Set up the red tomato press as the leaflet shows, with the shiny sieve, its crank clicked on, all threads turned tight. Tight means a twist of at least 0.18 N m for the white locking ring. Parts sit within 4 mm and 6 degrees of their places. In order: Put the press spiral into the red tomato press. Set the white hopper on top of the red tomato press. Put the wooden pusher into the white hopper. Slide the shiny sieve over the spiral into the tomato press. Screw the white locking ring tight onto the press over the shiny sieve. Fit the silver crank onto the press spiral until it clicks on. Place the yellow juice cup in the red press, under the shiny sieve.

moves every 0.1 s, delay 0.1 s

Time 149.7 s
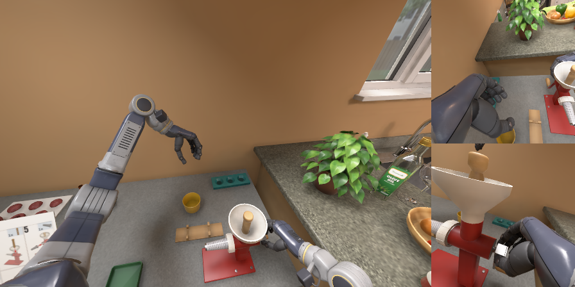C532 R545641313448582526484462591016t515531624i522562625m504562626r488556622l472558609e616603209 L479583355517593467418495443039t515480624i521426626m504426626r487425622l473424609e420586308

hold
hold
Rt501523492i498486495m500490496
hold
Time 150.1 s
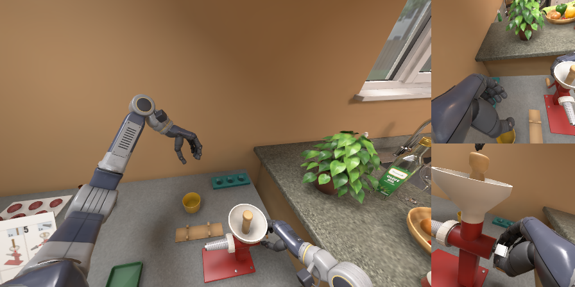C532 R545641312448582526484462591016t515530624i521562625m504562625r488556622l472558609e616603209 L479583355517593467418495443039t515480624i521426626m504426626r487425622l473424609e420586308

R498500499499500500500e500501503
R498499500493500499500e500505510
R499499501486500497500
R499499502482500497500
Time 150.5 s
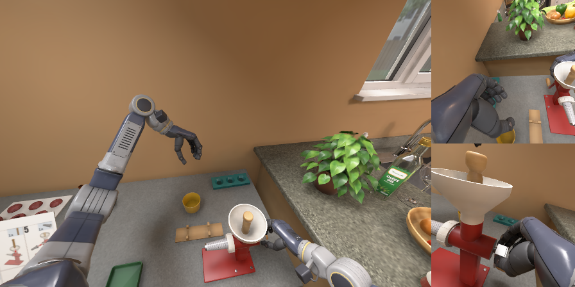C532 R544641313450585517484472595016t515530624i520562625m504562626r488556622l472558609e615605213 L479583355517593467418495443039t515480624i521426626m504426626r487425622l473424609e419586308

R499499502482500497500
R499499501483500497500
R499499501484500497500t502518495i500489497m500492497
R499499500490500498500t501506499i500496499m500497499
